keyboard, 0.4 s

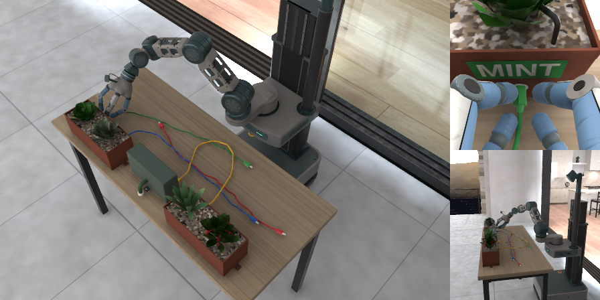R -505 1356 1289, -54 65 -53, -16 54 83, 29, tips 0 -24 158, 24 0 157, 0 24 157, -25 0 157. Camera 1415, -1 78 62, 100 1 0

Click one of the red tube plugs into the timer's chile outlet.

> d2 r6 w1 ring 3 0 0
